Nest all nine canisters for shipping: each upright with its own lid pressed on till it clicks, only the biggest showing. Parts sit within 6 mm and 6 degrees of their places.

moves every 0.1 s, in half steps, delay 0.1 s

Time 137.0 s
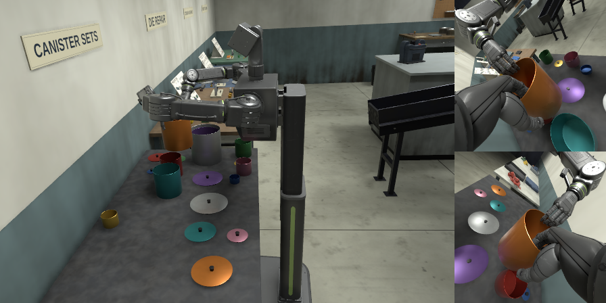C525 R438639681500600500459500409040t513513605i518567606m503565605r489566602l476567592e512598728 L419639638500600500457500410041t513487604i518433606m503435605r489434602l476433592e434590546

Rr501495499l498491500 Li500519496 B489438470
Rm500497499 B490439470
Rl497491500 Li500520495 B490441471
Ll497506500 B491445473
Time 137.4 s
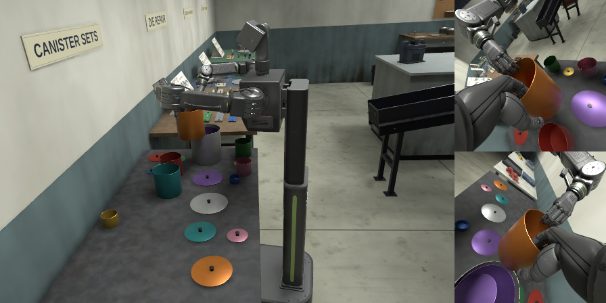C525 R455639713500600499452499412040t513513605i518566606m503565605r490566602l477567592e532598753 L431639672500600500449500414041t513487604i518433606m503435605r489434602l476433592e439590578

Rm500497499 Lr501505498 B492451477
Ri500481495 B493460481
Rl497492500 Ll497506500 B495469485
B497479489
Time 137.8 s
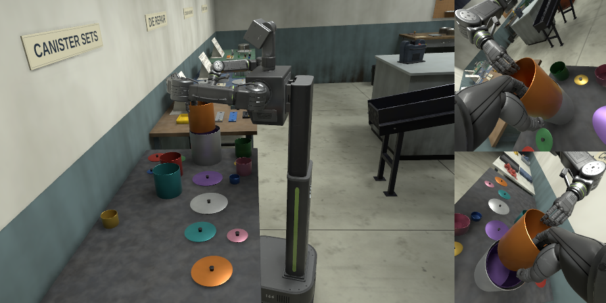C525 R469639736500600499446499416040t513513605i518566605m503565605r490566602l476567592e549598773 L443639697500600500444500417041t513487604i518433605m503435605r490434602l476433592e445590604

Ri499480495m500498499r500496500 B499490495
Rl497492501 Li500521495
Lr500505500
Ri500480496
